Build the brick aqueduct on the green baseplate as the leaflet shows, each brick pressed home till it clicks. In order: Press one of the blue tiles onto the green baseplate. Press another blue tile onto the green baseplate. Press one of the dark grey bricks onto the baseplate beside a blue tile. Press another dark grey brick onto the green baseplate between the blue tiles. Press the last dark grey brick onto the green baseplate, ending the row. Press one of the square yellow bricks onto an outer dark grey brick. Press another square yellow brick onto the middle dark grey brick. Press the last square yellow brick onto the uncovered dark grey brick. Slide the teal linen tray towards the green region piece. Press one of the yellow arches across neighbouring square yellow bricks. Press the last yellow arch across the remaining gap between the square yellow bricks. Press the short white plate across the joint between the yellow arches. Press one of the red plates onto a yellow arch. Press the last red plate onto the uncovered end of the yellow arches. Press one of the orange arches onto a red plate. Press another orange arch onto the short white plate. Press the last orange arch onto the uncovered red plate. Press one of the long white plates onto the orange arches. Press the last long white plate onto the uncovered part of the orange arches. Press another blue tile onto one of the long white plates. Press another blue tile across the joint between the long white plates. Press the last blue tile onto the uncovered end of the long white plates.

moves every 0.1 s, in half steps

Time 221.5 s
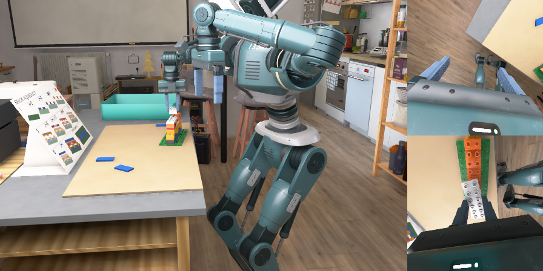C517 R463591640500600500600500508031e479537710 L500551499500600501458499591110e567516470

R506516588500528500500
R505518566500522500500
R502518546501514502500
R502514526502508499500
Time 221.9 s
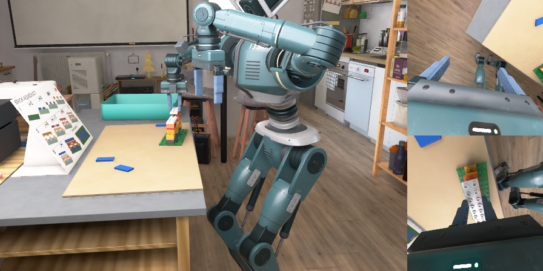C517 R464594652500600500600500494031e494531720 L500551499500600501458499591110e567516470

R501506512502504499500
R500502503
hold
hold
R500510500
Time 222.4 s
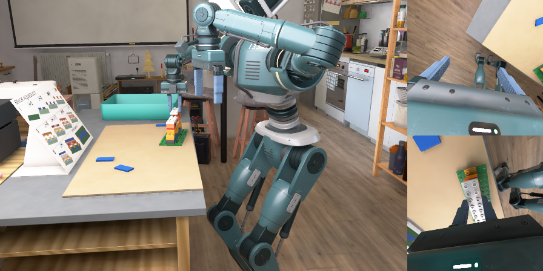C517 R464595653500600501600500492031e495531720 L500551499500600501458499591110e567516470

R501518502
R501516502
R500510500
R498506497
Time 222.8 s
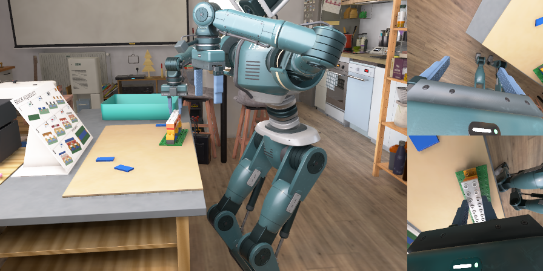C517 R464598653500600500600500493031e495531720 L500551499500600500458499591110e567516470

R496506495500498500500
hold
R494504499
R497508500
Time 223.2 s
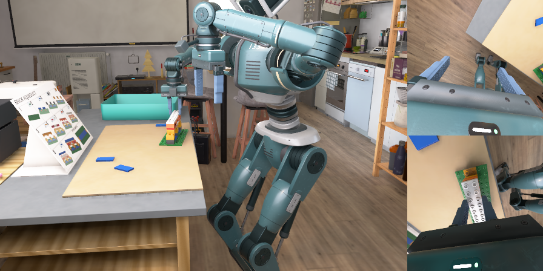C517 R464598653501600500600499493031e495531720 L500551499500600500458499591110e567516470

R502510499
hold
hold
hold
R502506499
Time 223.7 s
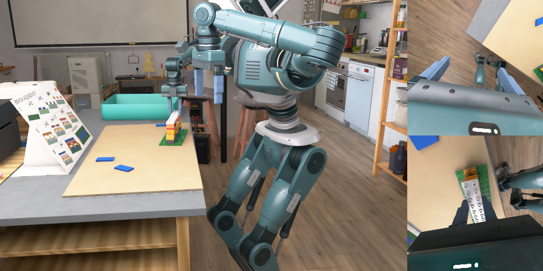C517 R464598653500600500600500493031e495531720 L500552499500600501458499591110e567516470

R502502499500498500510
R502500499500498500509
hold
hold
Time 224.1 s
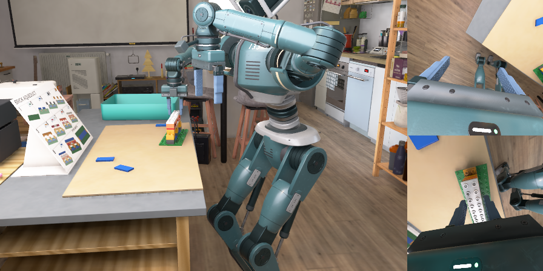C517 R464598653500600500600500493040e495531720 L500551499500600501458499591110e567516470

R500498500
R500488500
R500478500
R499482498
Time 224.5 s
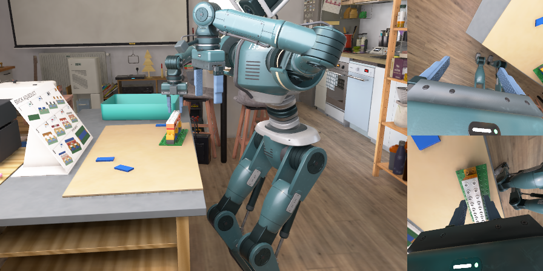C517 R464595653500600500600500493040e495531720 L500551499500600500458499591110e567516470

R498492497
hold
hold
hold
R500500500500500500472
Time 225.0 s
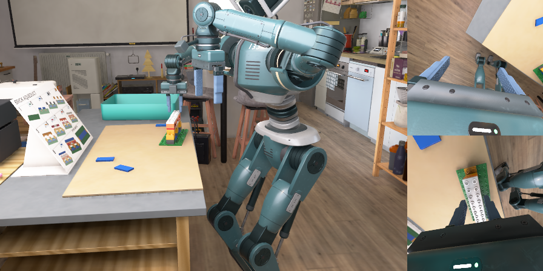C517 R464595652500600500600500493040e495531720 L500551499500600500458499591110e567516470

hold
hold
hold
hold
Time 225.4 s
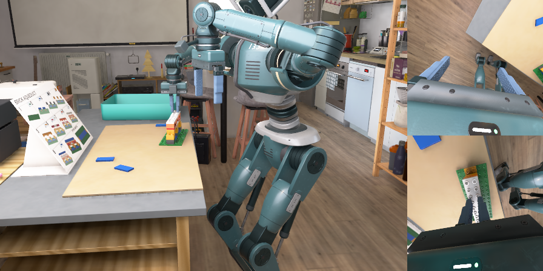C517 R464595652500600500600500493012e495531720 L500551499500600501458499591110e567516470

hold
R500504500
R500514500
R500522500499500498500
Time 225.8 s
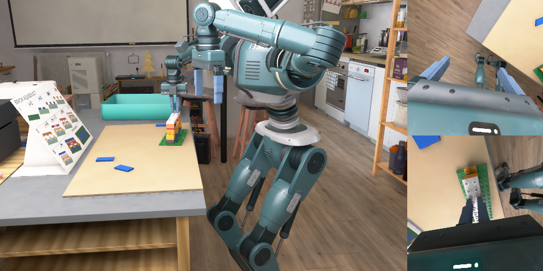C517 R464596652499600500600501493012e495531720 L500551499500600501458499591110e567516470

R500526500498500494500
R500536500500500493500
R502542499
R503542500500500500500
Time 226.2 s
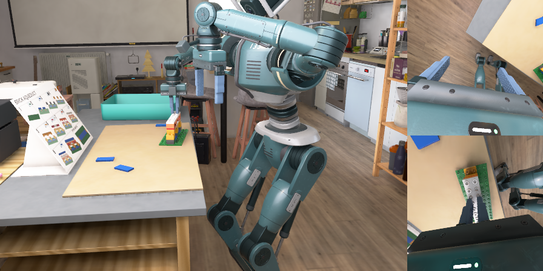C517 R464597652501600501600499493011e494531719 L501551498500600501458499591110e567516470

R503542500499500506500
R503542500499500506500
R496504501500500497500 L494500502
hold
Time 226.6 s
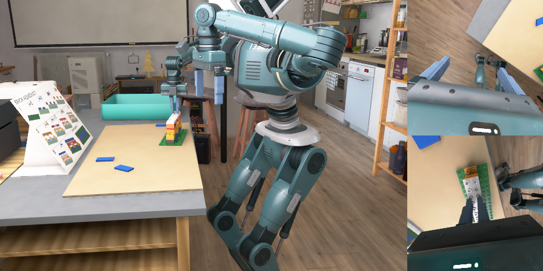C517 R463596652500600501600500493012e494531720 L500552499500600501458499591110e567516470

hold
hold
hold
R496494491497504500500
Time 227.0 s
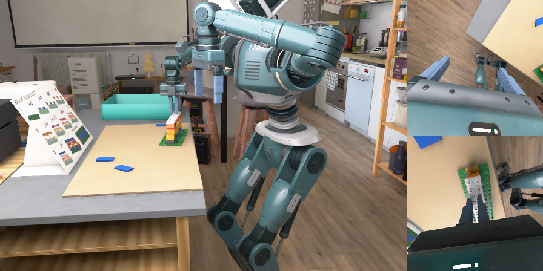C517 R463597652500600501600500493012e494532719 L500552499500600500458499591110e567516470

R487484480497510500500
R469478458498522501500
R453482438500532500532
R445488426500536500500
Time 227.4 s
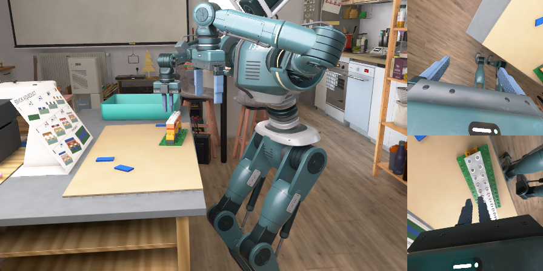C517 R455593642500600500597500476019e485535714 L500551499500600500458500591110e567516470

R443494423500538500500
R444500425500538500500
R445504423500538500500e433522427
R445508423500538500500
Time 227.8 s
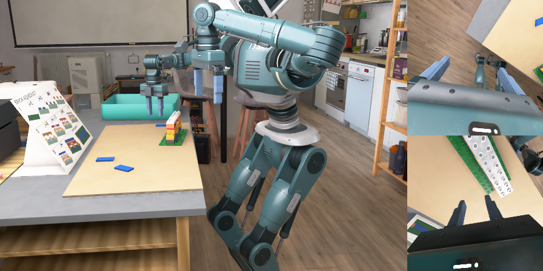C517 R443593627500600500587500450044e469542700 L500551499500600500458500591110e567516470

R444510425500538500500
R444512425498538501500
R444514425498538501500
R445518426500538500500
